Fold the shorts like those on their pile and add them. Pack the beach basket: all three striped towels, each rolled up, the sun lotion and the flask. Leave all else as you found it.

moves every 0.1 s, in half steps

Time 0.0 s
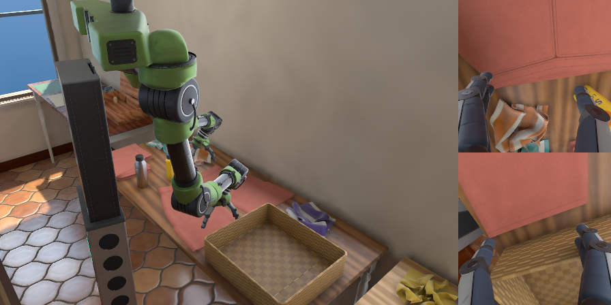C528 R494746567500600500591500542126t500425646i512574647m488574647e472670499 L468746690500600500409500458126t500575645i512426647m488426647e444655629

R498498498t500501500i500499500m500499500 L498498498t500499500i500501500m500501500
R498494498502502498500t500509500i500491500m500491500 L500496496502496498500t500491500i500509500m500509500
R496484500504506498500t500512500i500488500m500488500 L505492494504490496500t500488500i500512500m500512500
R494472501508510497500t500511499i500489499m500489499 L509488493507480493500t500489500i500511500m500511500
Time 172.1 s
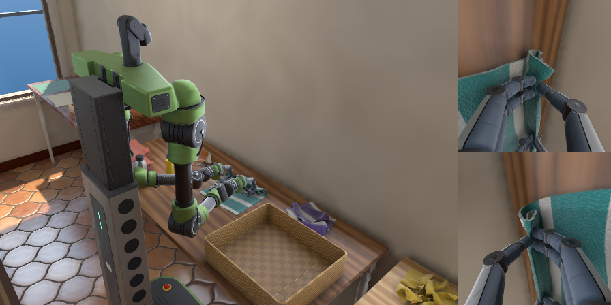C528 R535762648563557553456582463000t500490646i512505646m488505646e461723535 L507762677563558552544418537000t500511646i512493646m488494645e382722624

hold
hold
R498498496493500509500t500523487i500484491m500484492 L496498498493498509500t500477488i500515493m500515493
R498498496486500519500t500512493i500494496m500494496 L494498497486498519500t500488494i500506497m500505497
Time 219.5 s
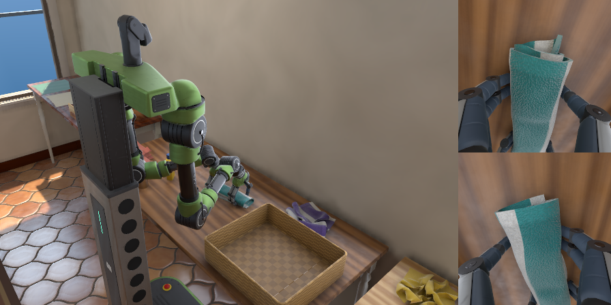C528 R518767635500600500423500436072t500455646i512544647m488543647e466723546 L489767658500600500564500577070t500544646i512457647m488456647e394723627

Rt500512500i500488500m500488500 Lt500488500i500512500m500512500
Rt500512500i500488500m500488500 Lt500488500i500512500m500512500
Rt500512500i500488500m500488500 Lt500488500i500512500m500512500
Rt500512500i500487500m500488500 Lt500488500i500512500m500512500
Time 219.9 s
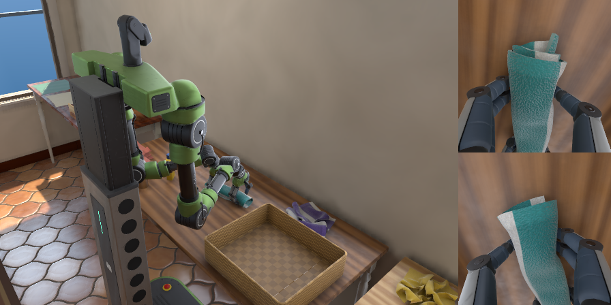C528 R518767635500600500423500436040t500471646i512529647m488528647e466723546 L489767658500600500564500577039t500528646i512473647m488471647e394723627

Rt500511500i500487500m500488500 Lt500493500i500511500m500512500
Rt500510497i500492498m500492498 Lt500495500i500505500m500505500
Rt500520493i500485495m500484495 Lt500496500i500505500m500506500
Rt500525489i500481493m500480493 Lt500490497i500507498m500507498
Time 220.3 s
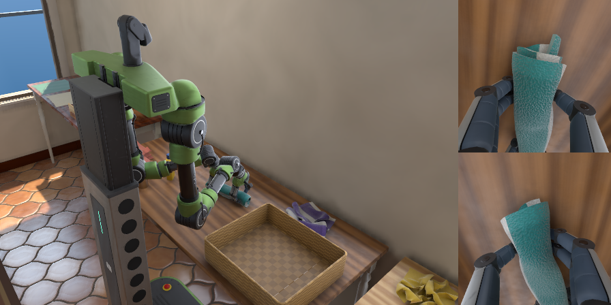C528 R518767635500600500423500436015t500485643i512518645m488518645e466723547 L490767658500600500564500577025t500521646i512480647m488479647e394723627

Rt500520491m500483494 Lt500482493i500514495m500514495
Rt500513495i500487496m500487496 Lt500480491i500516494m500516494
Rt500509497i500490497m500491497 Lt500488495i500510497m500510497
Rt500506499i500493498m500493498 Lt500494498i500504499m500504499
Rt500504500i500494499m500495499 Lt500497499i500501500m500501500
R498500498t500502500i500496499m500496499 Lt500499500i500500501m500500501
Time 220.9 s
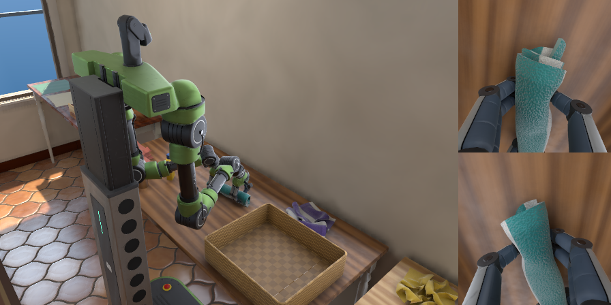C528 R518767635500600500423500436013t500486644i512517646m488516646e466723547 L490767658500600500564500577011t500514643i512486645m488485645e394723627

Rt500501500i500497499m500497499 Lt500500501i500500501m500500501
Rt500501500i500498499m500498499 Lt500500501i500500501m500499501
Rt500500501i500498500m500498500
Ri500499500m500499500 Lt500500501i500501500
Rt500500501 Li500501500
Rt500501500
R498492500t500501500i500499500 L498492498
R498480500500500498500 L498480498
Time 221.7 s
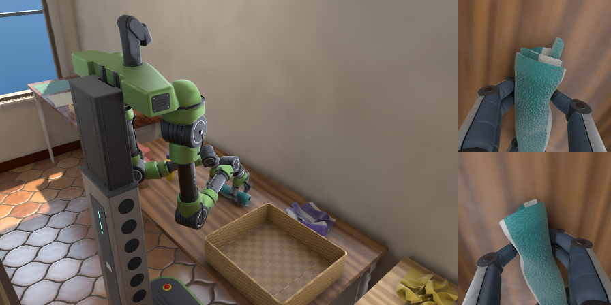C528 R518767635500600500423500436018t500483646i512518647m488517646e466723546 L489767658500600500564500577016t500517646i512484647m488483646e394723627

R498460498502500496500m500499500 L498460498502500498500
R496440496 L496440498504500496500
R495424493505502494500 L496424496507502495500
R493418489505504492500 L495418491507504495500
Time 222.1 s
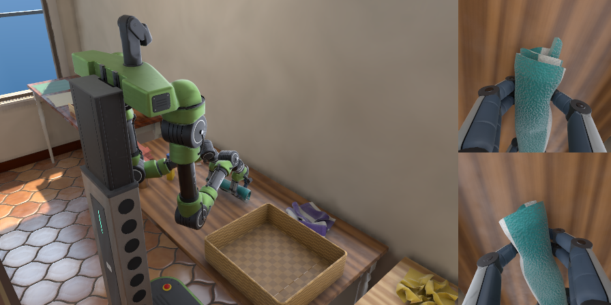C528 R517757634502600502423503436018t500482646i512518647m488518647e466723546 L489758657502600503564497576016t500517646i512484647m488483646e394723627

R492418483507506493500 L497418490507506493500
R492420477507508493500 L497418486507506493500
R489420471507508493500 L498420482507508493500
R490422465505508492500 L498422480507508495500
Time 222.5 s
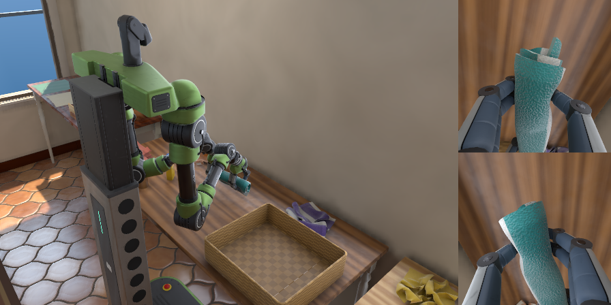C528 R516744631507600506421509439018t500482646i512518647m488518647e465723545 L489744655506600506567491574016t500517646i512484647m488483646e395723627

R488422463505508492500 L498422478507508495500
R488422463505508494500 L498422478507508495500
R488422465503508494500 L497422476507508495500
R486424464503508494500 L495424475504508496500
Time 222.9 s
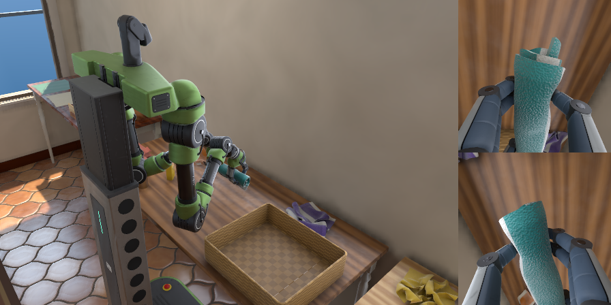C528 R515732625511599508419513443018t500482646i512518647m488518647e464723543 L489732651510599510570486570016t500517646i512484647m488483646e397723627

R486424464503508494500 L493426473504506496500
R484426462503508494500 L493426471502506496500
R484432464502506496500 L493432471502506496500
R485444470 L493442473502506496500
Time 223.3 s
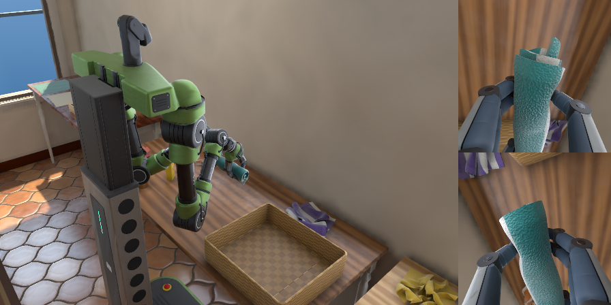C528 R512720619514599509417517447018t500482646i512518647m488518647e464723543 L488720647512599511572484567016t500517646i512484647m488483646e401723627

R490460479500504498500 L494460481
L495478489
R497490494
L498496498
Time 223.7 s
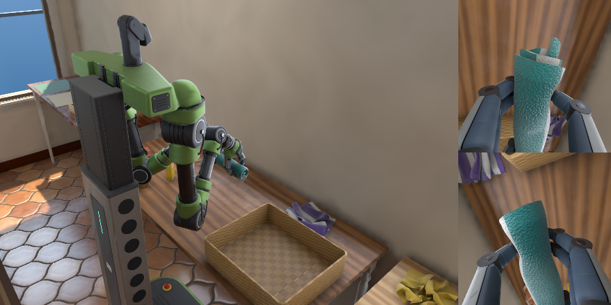C528 R512716617515598509416517448018t500482646i512518647m488518647e465723544 L488717645513598512573483566016t500517646i512484647m488483646e404722627

hold
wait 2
B499495500
B497485500
R500498498 B495474500
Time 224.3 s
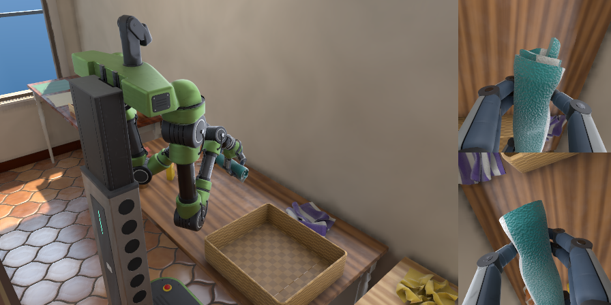C528 R512716616515598509416517448018t500482646i512518647m488518647e466723542 L488717644513599511573483566016t500517646i512484647m488483646e405722624

B493464500
B491454499
B489446499
B488440499
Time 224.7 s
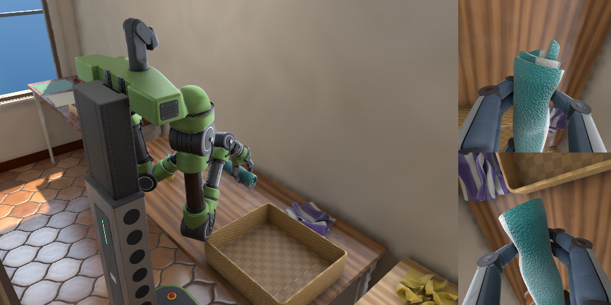C528 R521716599515598509416517448018t500482646i512518647m488518647e475723526 L498716627513599511573483566016t500517646i512484647m488483646e414722609

B488436500
B487432500
B487430500
B486431499
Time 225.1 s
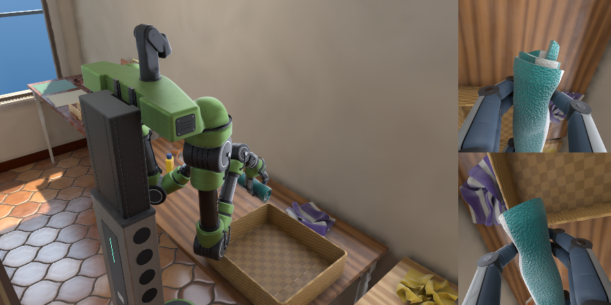C528 R533716578515598509416517448018t500482646i512518647m488518647e488723502 L509716606513599511573483566016t500517646i512484647m488483646e427722584

B487433499
B487437499
B489442500
B490449500
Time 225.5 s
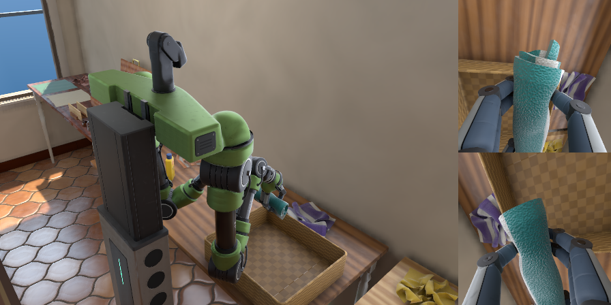C528 R548716550515598509416517448018t500482646i512518647m488518647e501723478 L525716579513598512573483566016t500517646i512484647m488483646e440722561

B492457500
B494467499
B496477499
B498488500
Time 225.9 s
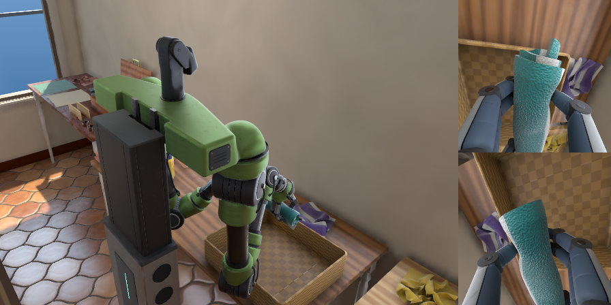C528 R555716538515598509416517449018t500482646i512518647m488518647e509723466 L532716566513598512573483566016t500517646i512484647m488483646e448722548

hold
hold
hold
hold
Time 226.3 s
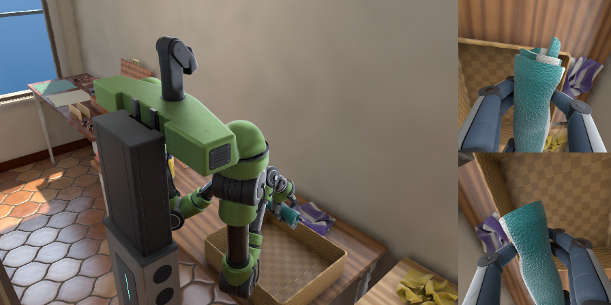C528 R556716538515598509416517448018t500482646i512518647m488518647e509723465 L532717566513599511573483566016t500517646i512484647m488483646e448722547

hold
hold
hold
hold
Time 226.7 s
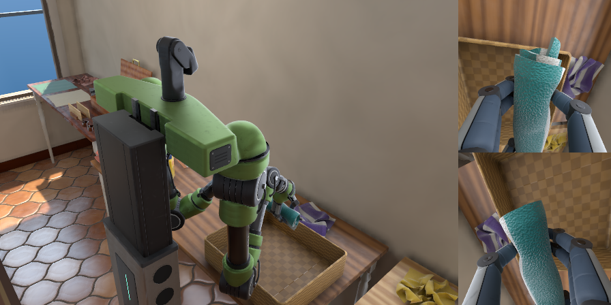C528 R556716537515598509416517448018t500482646i512518647m488518647e509723465 L532716565513598512573483566016t500517646i512484647m488483646e448722547

R500500500 L500500500
R513506491 L513506491
R532514481 L532514481
R556530470 L556528470
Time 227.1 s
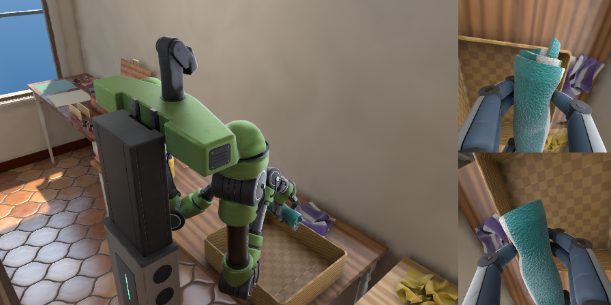C528 R558717536515599509416517448018t500482646i512518647m488518647e509723464 L534717564513599511573483566016t500517646i512484647m488483646e449722547

R570542465 L570542463
R568556469500498500500 L570556467
R557564478 L557564476
R537572490500498498500 L537572490500500498500
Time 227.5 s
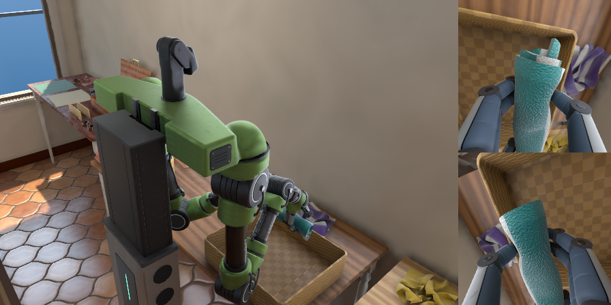C528 R569725532514599509416517448018t500482646i512518647m488518647e506723459 L545725559512599512573483566016t500517646i512484647m488483646e454722546

R522578500502500496500 L522578500502500496500
R512586505503500494500 L511588507
R507592507503500494500 L507592509503500494500
R504586504503500494500 L503586506
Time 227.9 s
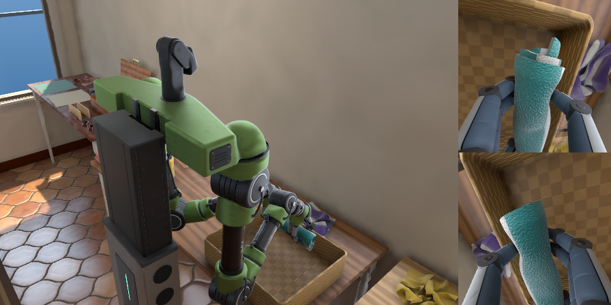C528 R572739532516598510417519448018t500482646i512518647m488518647e502722454 L549739560514598513573481566016t500517646i512484647m488483646e449722546

R502570502 L502570502502502496500
R498544500 L500544500
R498522500
L498506500
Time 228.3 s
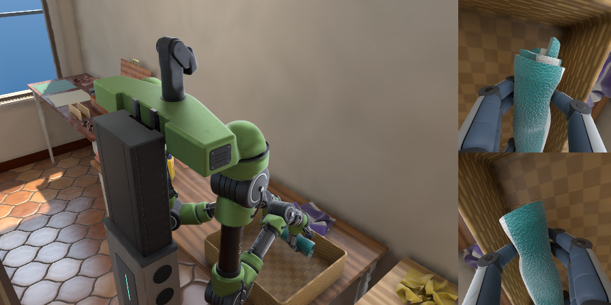C528 R573748532517598511417520448018t500482646i512518647m488518647e499722450 L549749560515598514573480565016t500517646i512484647m488483646e445723546

hold
hold
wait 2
R502504502502500498500 L500506502502500498500
R504514504502500496500 L504514504
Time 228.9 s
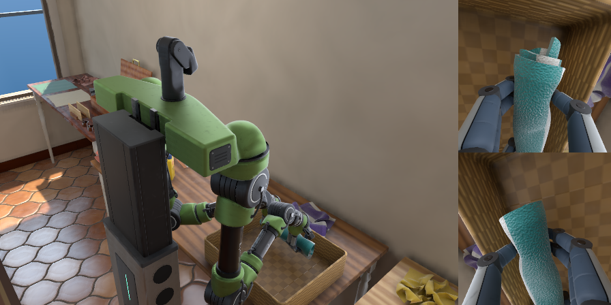C528 R573749533518598511417521448018t500482646i512518647m488518647e499722450 L549749560516598514573479565016t500517646i512484647m488483646e445723546

R507526507503500494500 L507528507505500494500
R511536509505500492500 L511536509505500494500
R513542511505500492500 L511542511507500493500
R513544511505500492500 L513544511507500493500
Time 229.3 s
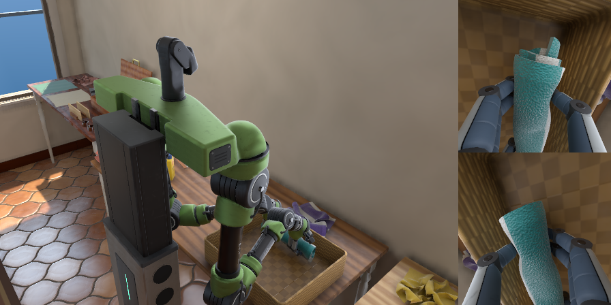C528 R575754534521597513418524448018t500482646i512518647m488518647e499722449 L551754562518597516572476565016t500517646i512484647m488483646e444723547

R511546511505500492500 L511546511507500493500
R511544511505500492500 L511546509505500492500
R509538509505500492500 L509538509505500492500
R505530507505500494500 L505530507
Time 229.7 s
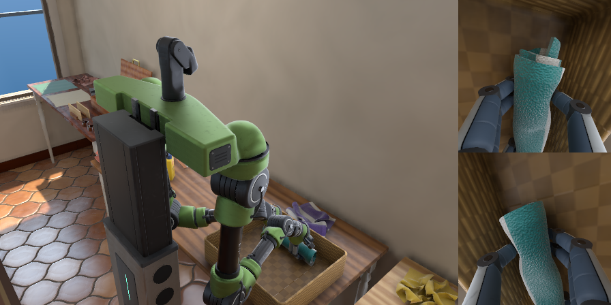C528 R577762536525596515419529449018t500482646i512518647m488518647e498722449 L554762564522596520571470564016t500517646i512484647m488483646e443723547

R502518502 L502518504
L500508500
hold
hold
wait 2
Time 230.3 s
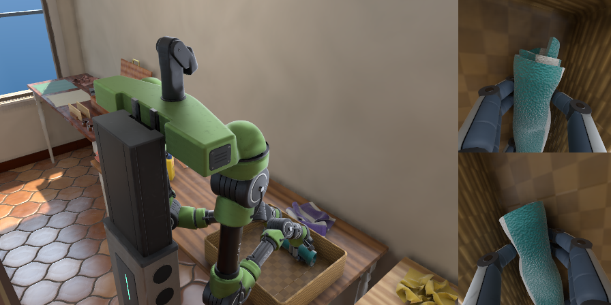C528 R577764536526595516419531450018t500482646i512517647m488517647e498722448 L554764564523595520571470563016t500517646i512484647m488483646e443723547

Rt500501500 Lt500499499
Rt500495500i500505500m500504500 L498498500t500505500i500495501m500495501
Rt500485500i500514500m500514500 Lt500516501i500485501m500485501
R498498498t500479499i500520500m500520500 L498496500t500521500i500478500m500479500
R498496498i500517500m500517500 L496496498t500518499m500482499
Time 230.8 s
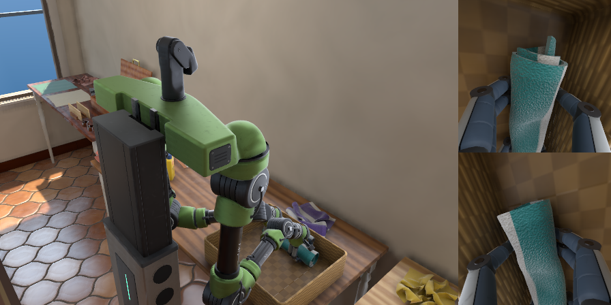C528 R577763536526595516419531450047t500466646i512530646m488530646e498721448 L554763564523595520571469563046t500534646i512471647m488470647e443723547

R496498498498500502500i500514500m500514500 Lt500510499i500483499m500484499
R496500498i500511500m500511500 L496500498500500502500i500487499m500488499
R496500498i500510500m500509500 Li500489499m500490500
R496500498m500508500 L496502498i500491500
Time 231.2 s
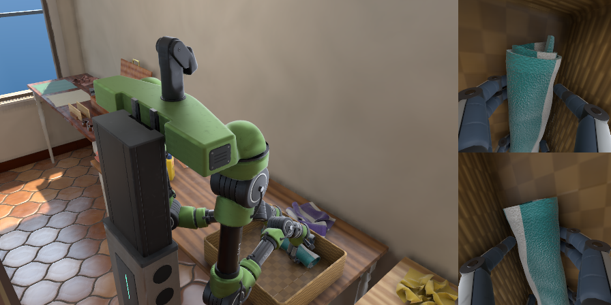C528 R577763536525595515419530449061t500460645i512539646m488539646e498722449 L554763564522595520571470563063t500540645i512459645m488460646e443723547

R496500498i500507500m500507500 L494502497
L494502497498500502500m500495501
R496500498 Li500496501m500496501
Ri500503501m500503501 Lt500497500i500501501m500501501
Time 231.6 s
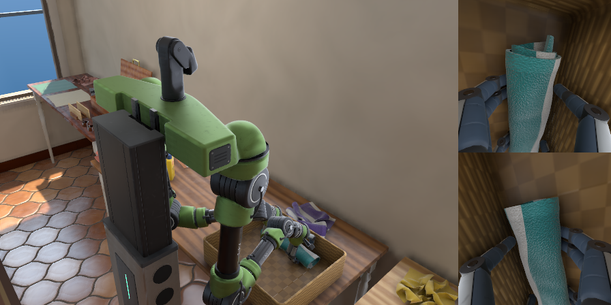C528 R577763536525596515419529449065t500460645i512542646m488542646e498722449 L554763564522596519571471564065t500540645i512457646m488458646e443723547

Ri500502501m500502501 Lt500493499i500506500m500505500
Ri500501501m500501501 Lt500490499i500509500m500509500
Ri500500501 L498502500t500491499i500509500m500509500
R498502500500500500500i500499501m500500501 Lm500507500
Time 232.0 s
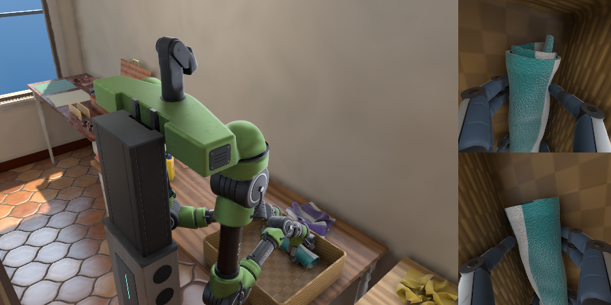C528 R577762536525596515419529449065t500460645i512542647m488542647e498722449 L553763564521596519571471564047t500530645i512466646m488466646e443723547

Li500505500m500505500
Ri500498500m500499500
Rm500499500
Ri500498500m500499500 Lt500500501
Ri500498500m500499500
hold
Rt500493500i500505500m500505500 L498498500t500501500i500500501m500499500
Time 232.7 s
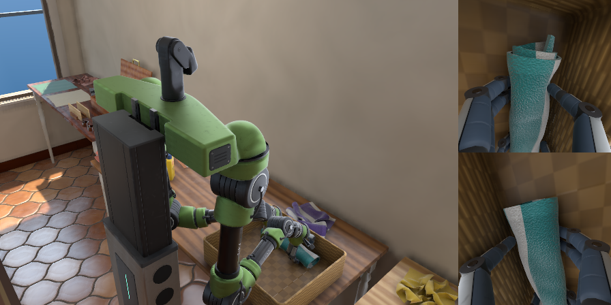C528 R577763536525596515419529449062t500460645i512540647m488540647e498722449 L553763564522596519571471564043t500529645i512469646m488470646e443723547

R498498498500500500500t500488500i500512500m500513500 L498496498t500507501i500494501m500494501
R496496498500500502500i500512500m500515500 L496494498498500502500t500517501i500485501m500485501
R494494495498500504500i500512499m500515499 L494492495498500504500t500521500i500482500m500481500
R492494495497500506500t500494500i500510499m500512499 L494492495496500504500t500516499i500485499
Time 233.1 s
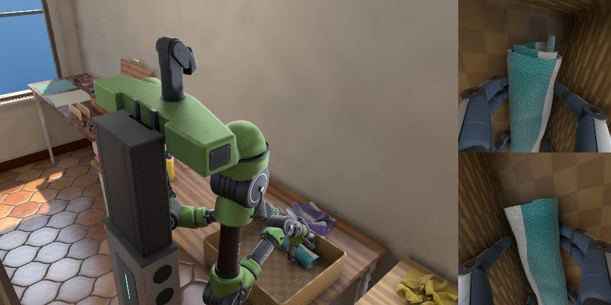C528 R577762536524596515419528449081t500452645i512549647m488550647e498722449 L553762564521596518572472564069t500544646i512458647m488458647e443723547

R492496495495500506500t500494500i500505499m500509499 L492494495495500506500i500488499m500489499
R492496495495500506500i500499500m500503500 L492494495495500506500i500495499m500495499
R491496493495500506500m500496500 L491496493495500506500t500502500i500499500m500499500
R491496493497500506500t500498500m500494501 L491498493495500506500
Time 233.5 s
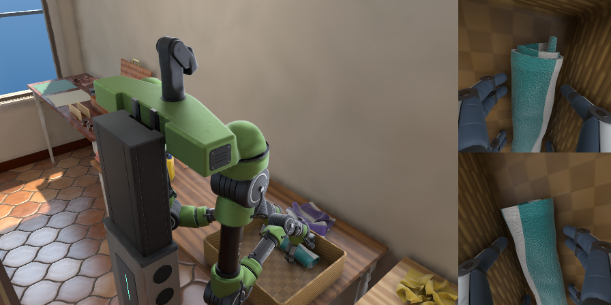C528 R576762535521597513418524448092t500447645i512553646m488558646e499722450 L552762563518597516572476565087t500552645i512448646m488448646e444723547

R491498493497500506500t500501500m500494500 L491498493
R492498495t500502500i500499500m500497500 L492498495496500504500
L494498495498500502500
L496500498
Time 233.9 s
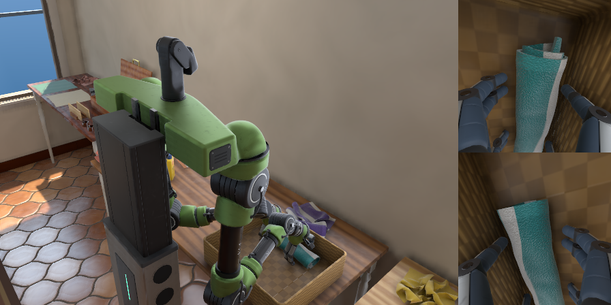C528 R574761534518598511417521448087t500447645i512552646m488552646e499722450 L551761562516598514573479565087t500552645i512448647m488449647e444723547

hold
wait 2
R498488498 L498488500
R496476496498500502500 L496476498
R496458496 L494456497498500502500
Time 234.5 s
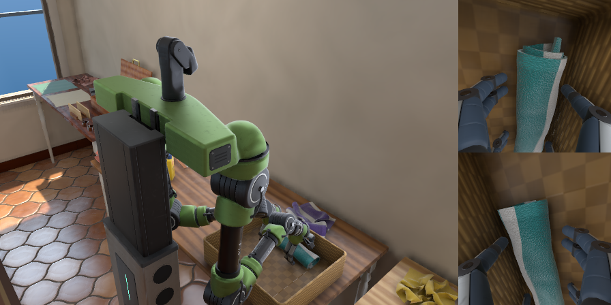C528 R574761534518598511417521448087t500448645i512552646m488552646e499722450 L551761562516598514573479565087t500552645i512449647m488449647e444723547

R495444493 L492444495
R493434493500500502500 L490434497498498504500
R491432493498502504500 L490432495
R491432493 L488430497498498504500
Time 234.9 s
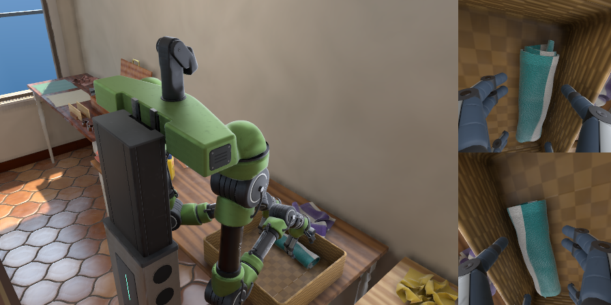C528 R574751533516598510417519448087t500448645i512552646m488552646e500722451 L550751561514598513573481566087t500552645i512449647m488449647e446723546

R488432495498502504500 L486432497
R486432495498502504500 L484432498496498504500
R485432494498504504500 L482432498496496504500
R485432494498504504500 L480432500
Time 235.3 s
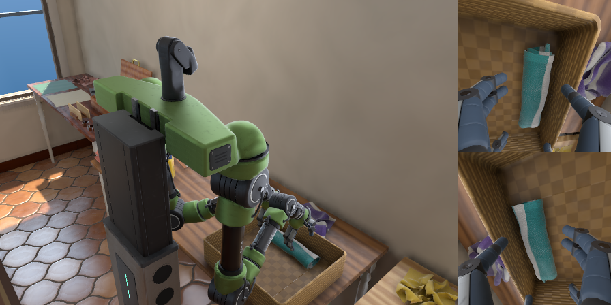C528 R572740532514599509416517449087t500448645i512552646m488552646e502723454 L547740561512599511572484567087t500552645i512449647m488449647e449722546

R485434494498504504500 L480434500498496504500
R484444496498502504500 L480444500
R486456497498502504500 L484456500
R490472497 L488472499498498502500
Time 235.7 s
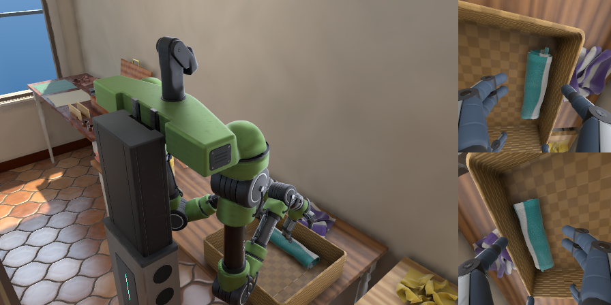C528 R570730531513599507414515450087t500448645i512552646m488552646e505723458 L545730561511599510571485568087t500552645i512449647m488449647e452722546

hold
hold
L498498500
hold
hold
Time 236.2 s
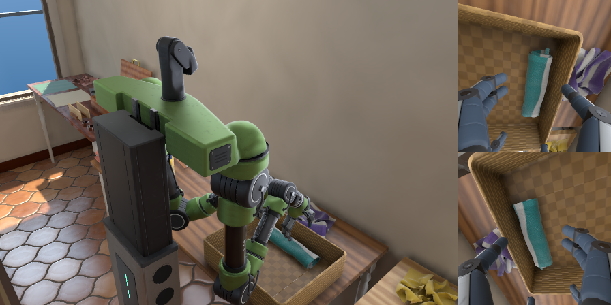C528 R569729531512599507414514451087t500448645i512552646m488552646e506723459 L544729561510599509571486569087t500552645i512449647m488449647e453722546

hold
R507496509500498500500t500504500i500495500m500495500 L505498513t500496500i500504500m500504500
R518494520498498502500t500512500i500487500m500487500 L511496525500502502500t500488500i500512500m500512500
R532492536498496504500t500512500i500487500m500487500 L521494545498502502500t500488500i500512500m500512500
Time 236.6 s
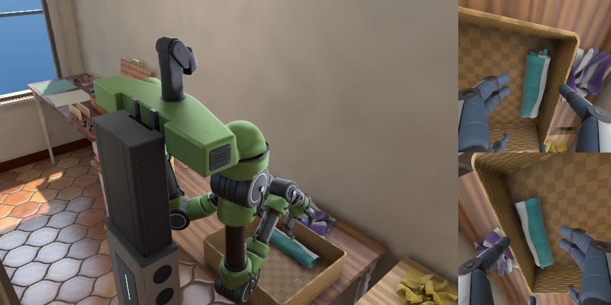C528 R571728533511599507414513450072t500455646i512544646m488544646e507723461 L545728563509599509571487569073t500545646i512455647m488456647e454722547

R543494547497494506500t500512500i500487500m500487500 L530492559496504504500t500488500i500512500m500512500
R551494554497492506500t500512500i500488500m500488500 L535494570496504504500t500488500i500512500m500512500
R552494558497492506500t500512500i500488500m500488500 L535494572495504506500t500488500i500512500m500512500
R552496558495494506500t500504499i500497500m500497500 L535496570495504506500t500497500i500502500m500502500
